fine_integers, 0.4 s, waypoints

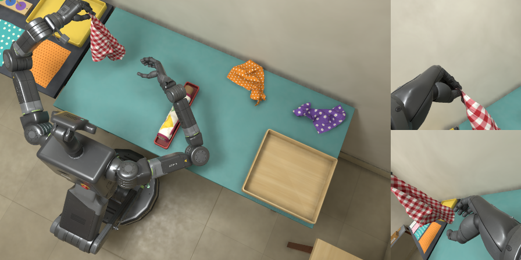R 524 -52 287, -20 95 -25, 98 21 -1, 50, tips 15 14 124, 21 79 125, 4 79 125, -13 80 122, -28 82 109. L 559 155 523, 55 -26 -80, -80 12 -59, 0, tips 15 -41 125, 22 -51 126, 4 -47 125, -12 -47 121, -28 -49 109. Base. Camera -3 -558 1626, 26 11 -96, 42 -91 1
52412,-5170,28681,-12155,-14963,-9374,4981,1516,1442,12408,2125,7938,12510,359,7907,12546,-1284,7995,12189,-2791,8150,10876,55851,15468,52261,-17343,21224,-8324,0,1518,-4088,12492,2203,-5130,12599,448,-4700,12524,-1236,-4672,12139,-2788,-4876,10946,0,0,0

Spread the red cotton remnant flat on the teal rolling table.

53589,-1604,29832,-9866,-15387,-7960,4839,1515,1541,12408,2123,7792,12511,358,7870,12546,-1284,7906,12189,-2792,8118,10878,55896,15505,52239,-17349,21225,-8333,0,1609,-5341,12053,2066,-4341,12296,471,-4360,12363,-1229,-4649,12110,-2774,-4905,10945,3,0,0
